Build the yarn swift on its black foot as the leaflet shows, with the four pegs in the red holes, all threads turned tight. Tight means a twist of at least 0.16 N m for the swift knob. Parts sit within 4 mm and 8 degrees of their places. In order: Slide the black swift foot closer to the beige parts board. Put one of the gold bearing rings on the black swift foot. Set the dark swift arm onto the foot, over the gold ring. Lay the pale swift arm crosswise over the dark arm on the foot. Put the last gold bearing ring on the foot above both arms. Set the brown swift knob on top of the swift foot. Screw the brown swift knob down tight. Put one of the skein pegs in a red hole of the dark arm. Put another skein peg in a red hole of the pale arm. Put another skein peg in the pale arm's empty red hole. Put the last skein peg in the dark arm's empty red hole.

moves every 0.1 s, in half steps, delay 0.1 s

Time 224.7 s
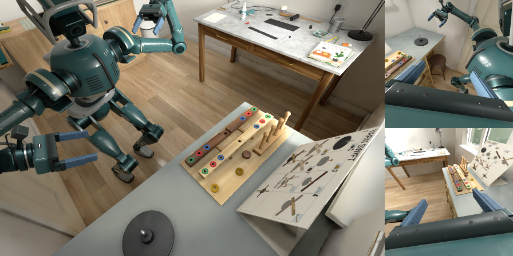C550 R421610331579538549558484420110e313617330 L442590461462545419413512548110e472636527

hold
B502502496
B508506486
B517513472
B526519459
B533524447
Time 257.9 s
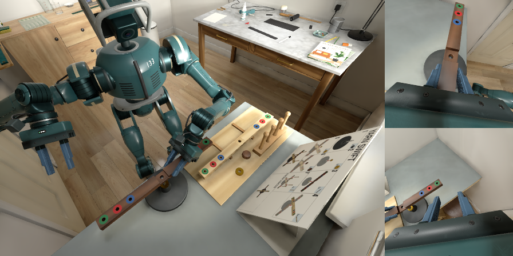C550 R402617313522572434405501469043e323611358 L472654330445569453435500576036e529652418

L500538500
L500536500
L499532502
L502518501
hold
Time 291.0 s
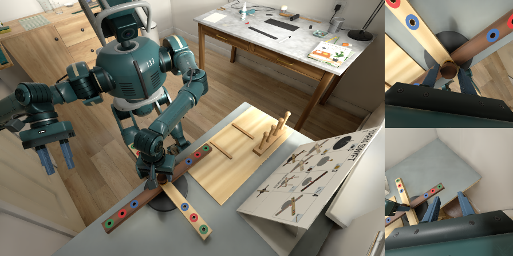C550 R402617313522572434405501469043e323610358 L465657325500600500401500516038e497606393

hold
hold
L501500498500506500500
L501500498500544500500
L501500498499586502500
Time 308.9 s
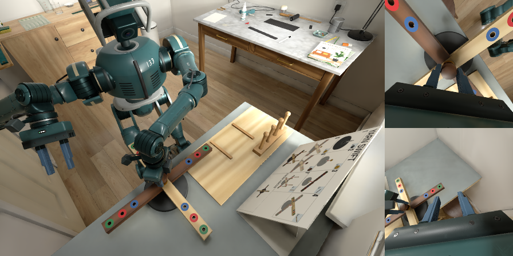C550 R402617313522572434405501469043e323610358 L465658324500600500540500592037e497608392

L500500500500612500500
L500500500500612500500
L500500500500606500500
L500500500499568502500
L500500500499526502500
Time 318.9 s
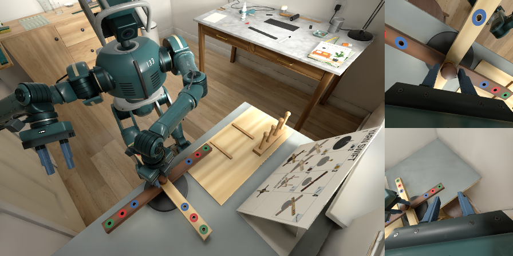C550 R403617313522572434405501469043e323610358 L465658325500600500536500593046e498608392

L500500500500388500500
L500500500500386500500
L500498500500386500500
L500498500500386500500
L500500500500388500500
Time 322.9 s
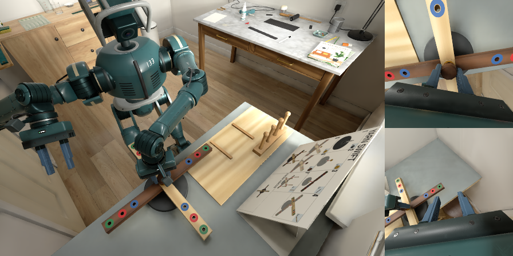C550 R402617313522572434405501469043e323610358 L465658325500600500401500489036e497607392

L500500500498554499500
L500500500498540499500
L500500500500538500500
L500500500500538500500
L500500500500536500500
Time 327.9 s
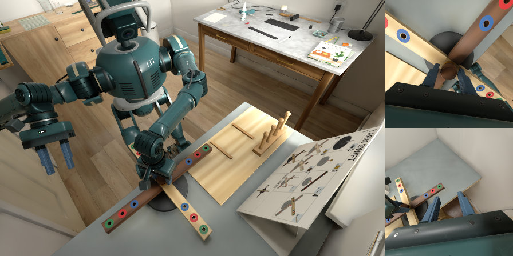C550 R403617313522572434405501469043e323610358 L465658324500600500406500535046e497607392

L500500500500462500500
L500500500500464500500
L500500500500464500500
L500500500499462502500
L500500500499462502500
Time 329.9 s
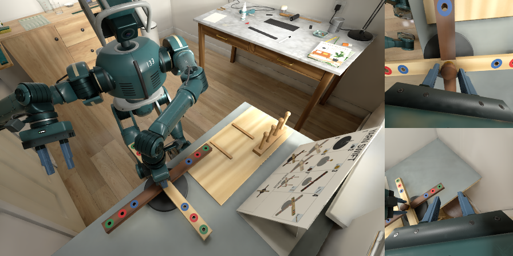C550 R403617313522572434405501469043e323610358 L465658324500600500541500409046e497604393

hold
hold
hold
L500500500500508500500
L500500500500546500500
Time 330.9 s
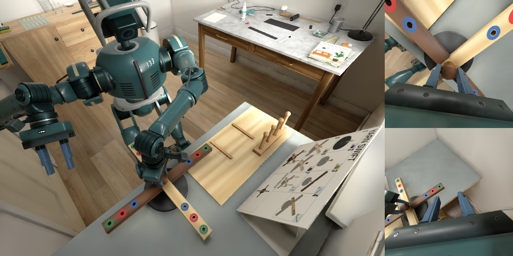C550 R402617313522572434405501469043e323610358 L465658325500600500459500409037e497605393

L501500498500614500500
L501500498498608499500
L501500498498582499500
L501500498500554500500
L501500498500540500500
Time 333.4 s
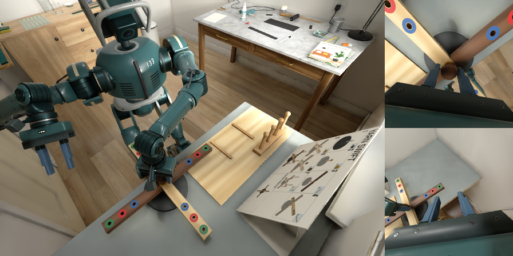C550 R403617313522572434405501469043e323610358 L465658324500600500403500522051e497607392

hold
L499498502
L499486502
L500472500
L500460500
L503456502
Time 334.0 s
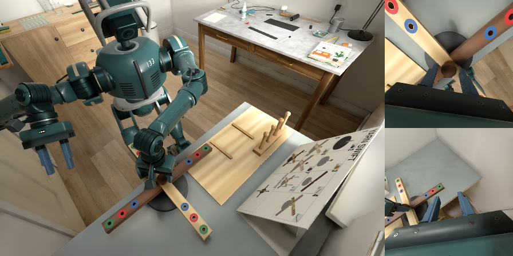C550 R403617313522572434405501469043e323610358 L465655325500600500403500522051e497604393

L515462510
L529474517500500500488
L534486518496498499500
L532494517491494499500
L536498517487490498500
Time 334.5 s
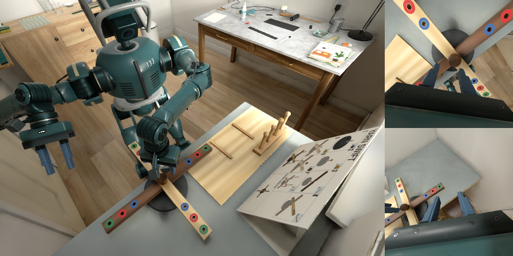C550 R403617313522572434405501469043e323610358 L471647328500600498402501521039e506600397

L546500521482488498500
L564504531478484497500
L580506539473482496500
L590508546472482495500
L592510550473482496500
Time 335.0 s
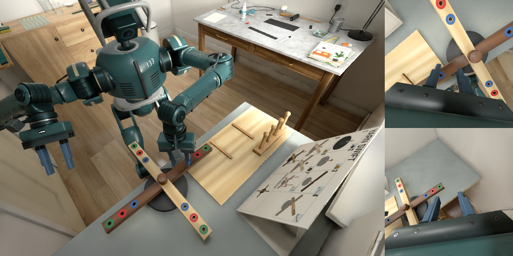C550 R402617313522572434405501469043e323610358 L487648336505597478400506507039e530599412

L592512550475482498500
L593514551473482496500
L592514550473482496500
L592514550475482498500
L593514551475482498500e544522602
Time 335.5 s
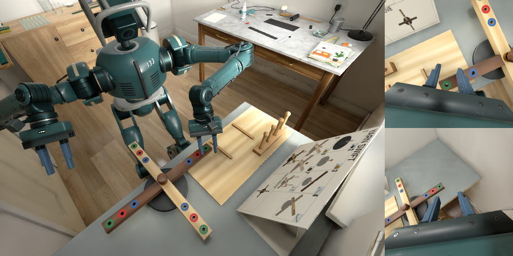C550 R402617313522572434405501469043e323610358 L512651349512589456401508489039e550604438

L592514550475482495500e536524604
L592514550475482495500e527530606
L593518551473482496500e520534610
L591516547473482496500
L585514543472480495500
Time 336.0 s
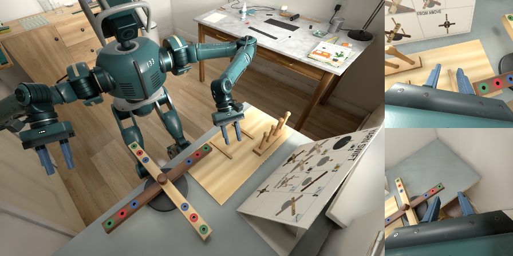C550 R403617313522572434405501469043e323610358 L537655362524575438405506470039e556612467

L576514534472480495500
L569514527473482496500
L566518520482488498500
L564524512
L548524501
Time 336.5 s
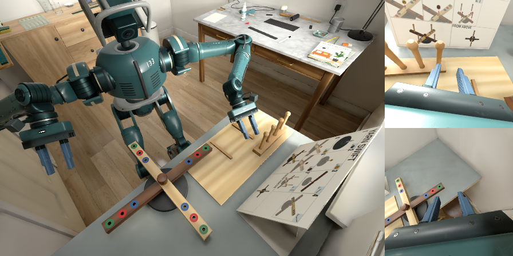C550 R402617313522572434405501469043e323610358 L556659370535560428410500456039e555618482

L528520490
L513512487
L507508490
L502504494
L501502496
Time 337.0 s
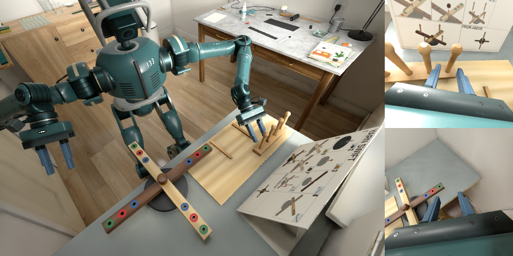C550 R402617313522572434405501469043e323610358 L562663368535560428410500456039e555619481

L501502498
hold
hold
hold
L505504489500500500491
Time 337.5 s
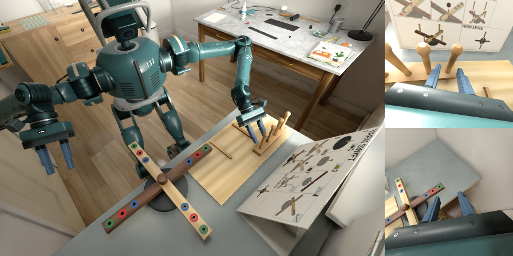C550 R403617313522572434405501469043e323610358 L562664367535560428410500456039e556619480

L510510478
L511512473
L510512478e505498475
L508508484e502494482
L505504489
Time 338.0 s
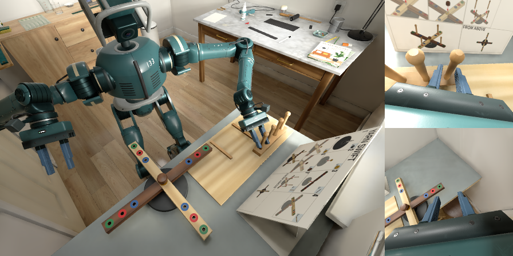C550 R403617313522572434405501469043e323610358 L565666362535560428410500456030e556619474

L503504495
L502504497
hold
hold
L500500500500500500471
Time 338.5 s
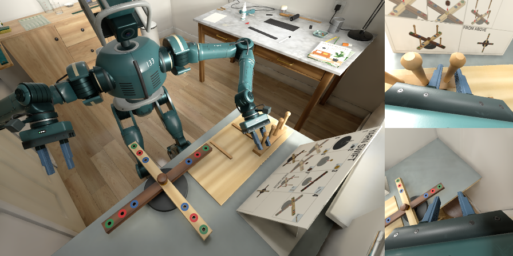C550 R402617313522572434405501469043e323610358 L565667361535560428410500456030e556619473

hold
hold
hold
hold
hold
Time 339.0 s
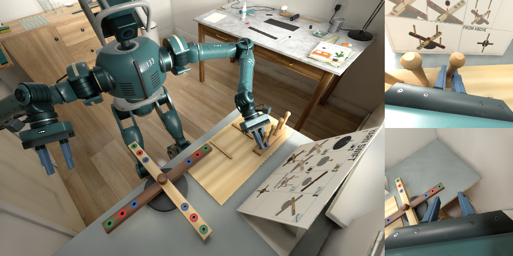C550 R402617313522572434405501469043e323610358 L565667361535560428410500456013e556619473

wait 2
L500484500
L500468500
L497454498
L490450493
L477458484
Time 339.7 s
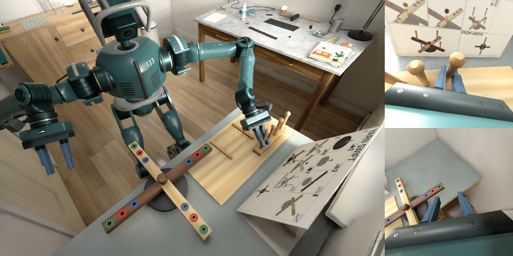C550 R403617313522572434405501469043e323610358 L565660360535560428410500456013e556617474

L459470475500502500500
L446476466500510500500
L434480458500518500500e499482458
L421480449500524500500
L409480441500528500500
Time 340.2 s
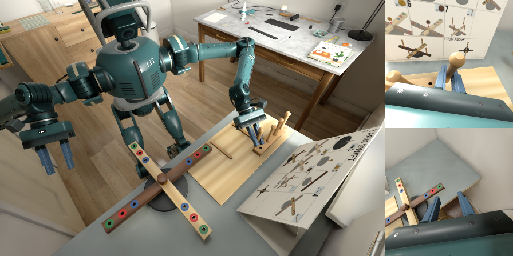C550 R403617313522572434405501469043e323611358 L551652352529560426407500464013e556613464

L406482439500528500500
L405482440500528500500
L405484440500526500500e487486433
L404484442499524502500e483482433
L403484444500524500500e478484429
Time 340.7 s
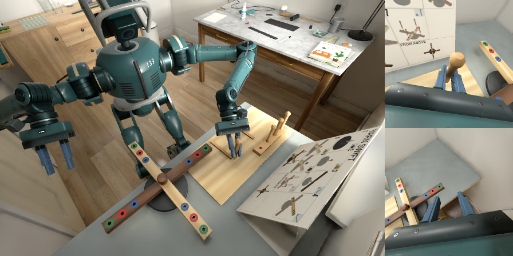C550 R403617313522571434405501469043e323610358 L526648336509561421401500489013e553610446

L401486447500524500500e473486429
L401486450500524500500e471488432
L400488452500524500500e467492432
L396490454499524502500e463490434
L397490456499524502500
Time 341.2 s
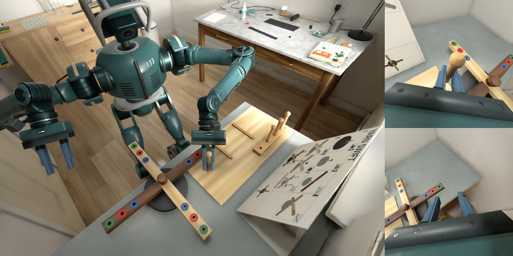C550 R403617313522572434405501469043e323610358 L499644323492561421401500511013e545607427

L396490461500524500500
L397492464500524500500
L395494465498524499500
L393494469500524500500e446496444
L391494472500524500500e441494445
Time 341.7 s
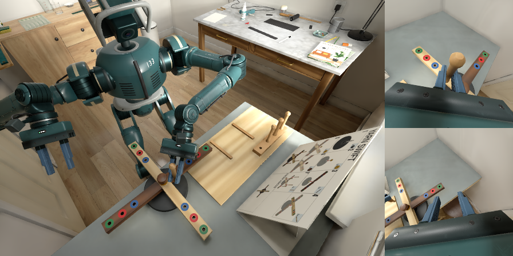C550 R403617313522572434405501469043e323610358 L471642313474561425405500532013e532606411

L391494472499524502500e438500448
L391498475499526502500
L391498475500528500500
L392500478500532500500
L398504479500532500500
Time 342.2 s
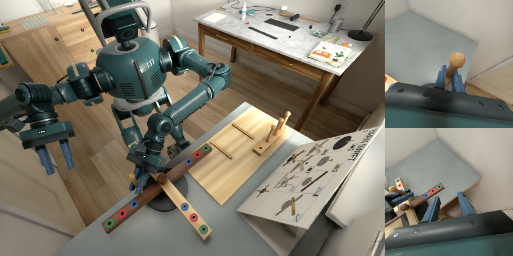C550 R403617313522572434405501469043e323611358 L442641306457561433416500554013e514609398

L410508480500520500500
L424512480
L450520488
L482524495497500501500
L498520499
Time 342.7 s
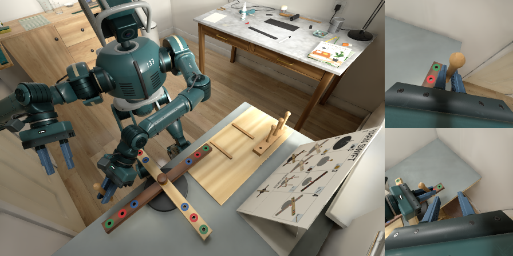C550 R402617313522572434405501469043e323611358 L423645302449561439423500564013e500613393

L500514500
L500510500
L500506500
hold
hold
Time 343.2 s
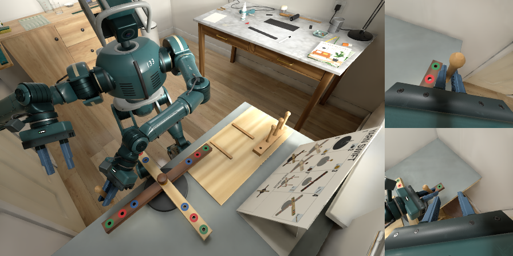C550 R402617313522572434405501469043e323611358 L423648302449560439423500564013e500614392

L500500500
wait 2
L510502492500500500509
L518502484
L527502477502500501500
L530504474
L528506476
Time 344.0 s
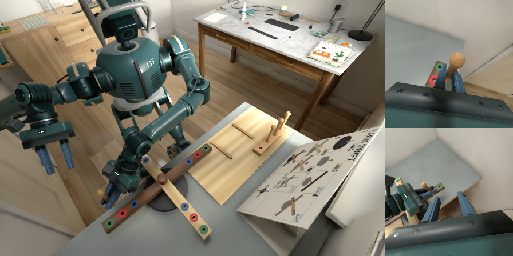C550 R402617313522572434405501469043e323611358 L427648298448560439424499564014e500617392

L521504480
L513506487
L509510494
L504508498
L504504498
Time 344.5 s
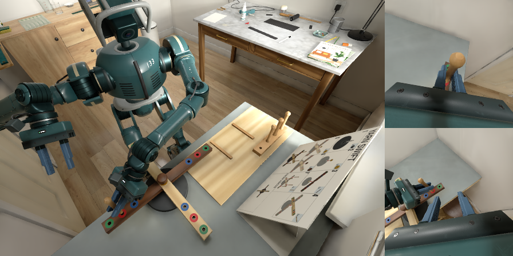C550 R402617313522572434405501469043e323611358 L431650294448560439424499564014e499619392

L502504501
L498504503
L496502502
L497502498
L501502496
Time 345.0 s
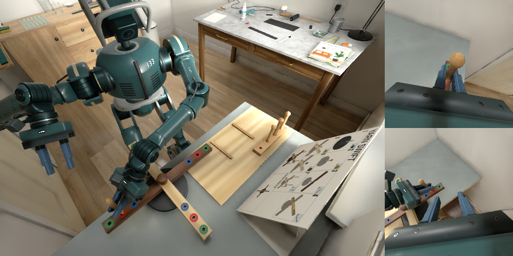C550 R403617313522572434405501469043e323611358 L431651295448560439424500564014e499619392

L504502498
L503502502
L499504504
hold
L498504499
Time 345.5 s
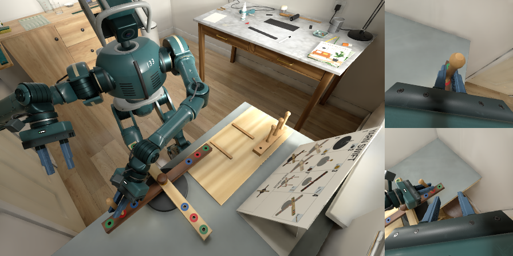C550 R403617313522572434405501469043e323611358 L431652295448560439424500564014e499620392

L499506497
L500510500
L500514500
L500516500
hold
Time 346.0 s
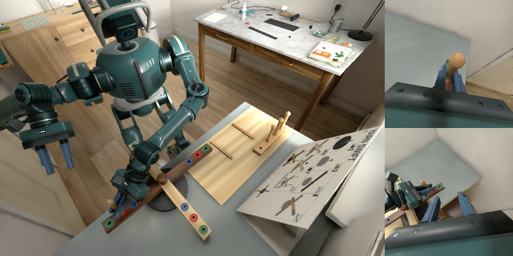C550 R403617313522572434405501469043e323611358 L431654294448560439424499564014e499622392

hold
hold
L500500500500500500524
hold
hold
hold
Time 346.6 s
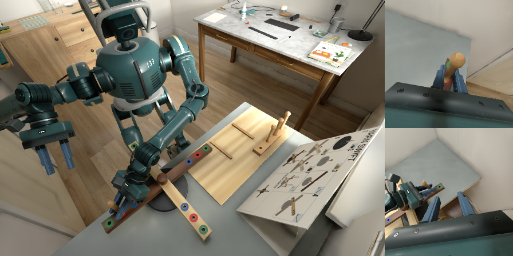C550 R402617313522572434405501469043e323611358 L431655294448560439424499564028e499622392

hold
hold
L505496506
L515490517
L531480536
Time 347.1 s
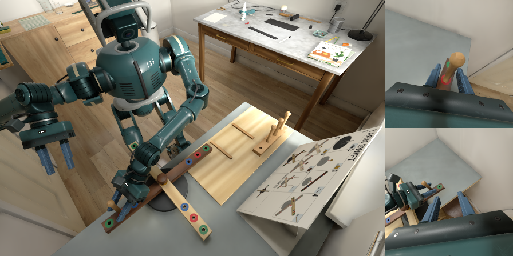C550 R402617313522572434405501469043e323611358 L432655295448560439423499564038e502621393

L547470556
L563466567
L574470569
L580480567500494500500e591472562
L582488561501484498500
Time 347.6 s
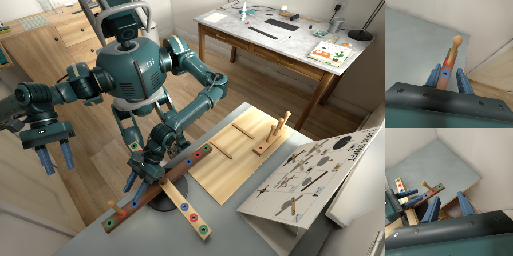C550 R402617313522572434405501469043e323610358 L447647311449560439423500564038e525614405

L584494557503474499500
L589498553503468499500
L596500555502466501500
L598504555503466499500
L598506555503466499500
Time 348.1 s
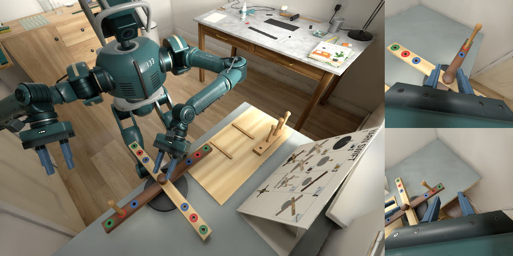C550 R402617313522572434405501469043e323610358 L471646326466561428409499542038e542610423

L598506555503468499500e544500574
L598508555503468499500e540502576
L599510553503468499500e533502573
L598510555503468499500
L598510555503470499500
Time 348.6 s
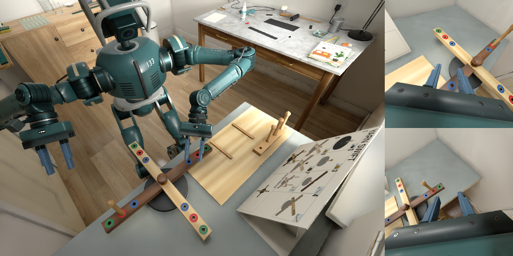C550 R402617313522572434405501469043e323610358 L498648340489563423401499513038e552611443

L600512556503470499500
L599514557503468499500e516510576
L599514557501468498500e512504578
L597514556500470500500
L597514556502470501500
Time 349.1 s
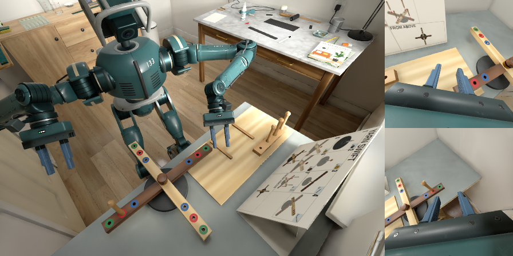C550 R402617313522572434405501469043e323610358 L524651355512563424401499484038e556614464

L599516557503468499500
L597518556503466499500
L596518555503464499500
L587516549503462499500
L577514543503462499500
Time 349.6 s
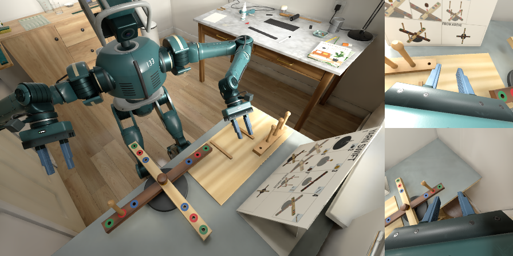C550 R403617313522572434405501469043e323610358 L550656370534565432411500455038e556617479

L570518535503472499500e494496520
L571522531501486498500
L562520523
L544520510
L526516498
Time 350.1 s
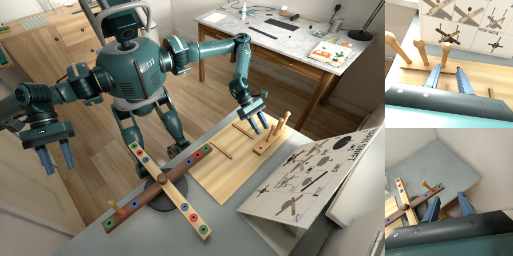C550 R403617313522571434405501469043e323610358 L568661377545565439420501440038e555618485

L513510495
L506508495
L503506495
hold
hold
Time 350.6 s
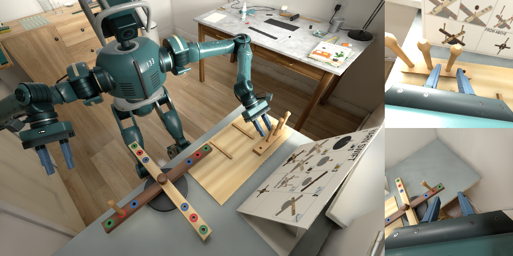C550 R403617313522572434405501469043e323610358 L571663376545565439420501441038e555618484

L498500499
hold
hold
L507506490500500500491
L515510481
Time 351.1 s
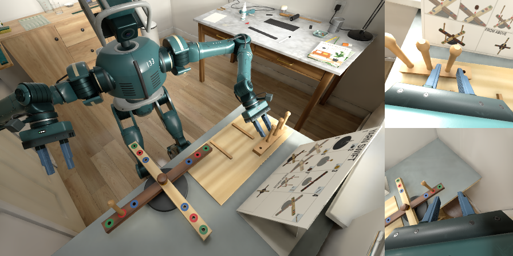C550 R402617313522571434405501469043e323610358 L571664375545565439420501441038e555618483

L517514478
L513512480
L510508485
L510506490
hold
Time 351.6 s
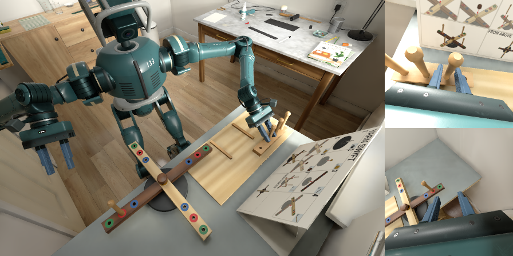C550 R403617313522572434405501469043e323610358 L575667370545565439420501441029e556619478

L502502497
L501500498
L501500498500500500471
hold
hold
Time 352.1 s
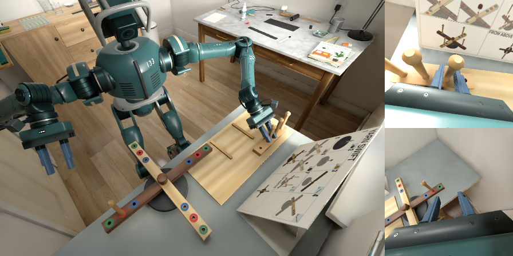C550 R403617313522572434405501469043e323610358 L575667370545565439420501441015e556619478

hold
hold
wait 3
L500484500
L500468500
L497454498
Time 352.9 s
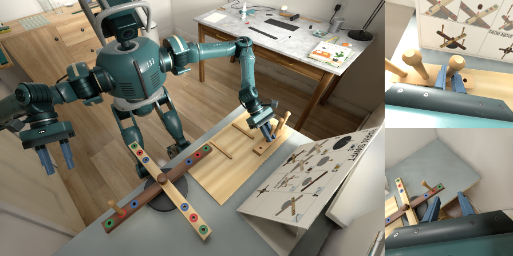C550 R403617313522572434405501469043e323610358 L575665370545565439419501441013e556618478

L492452494
L479460481499502502500
L463470465499504502500
L443476449500514500500e503482456
L429476437500522500500
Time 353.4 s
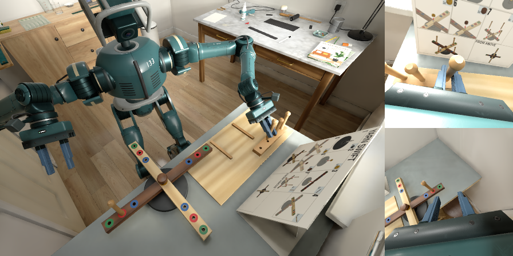C550 R403617313522572434405501469043e323610358 L569655365543565438418500443013e556615472

L421476432500524500500
L417480429500524500500
L417480427500524500500
L417482427500522500500
L416482428500522500500e486482428
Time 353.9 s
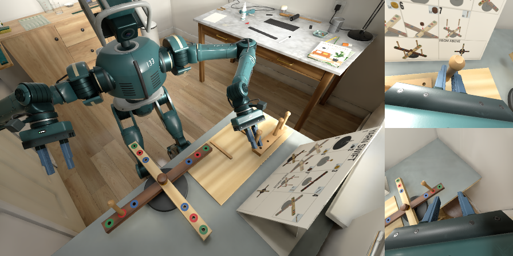C550 R403617313522572434405501469043e323610358 L548649346529566430408500462013e555612454

L416484428500522500500e482482427
L416482428499522502500e477484427
L414486427499522502500
L417486429498522499500
L415488430500524500500
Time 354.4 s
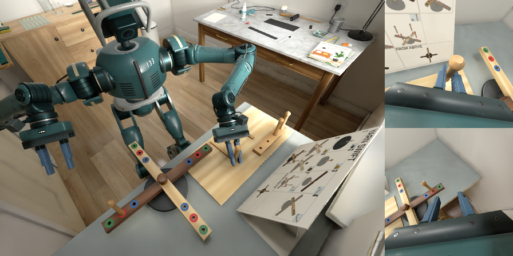C550 R403617313522572434405501469043e323610358 L525645327514566426402500481013e549609434

L413488429499524502500
L416490428499522502500e455492431
L416492428498522499500
L415490430498524499500
L415494430500528500500
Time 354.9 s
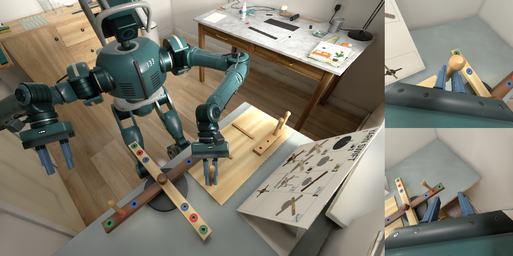C550 R402617313522572434405501469043e323610358 L502642308498565424400500503013e536608415

L416496431499528502500
L427502441500520500500
L439506451500512500500
L461514469
L482520483
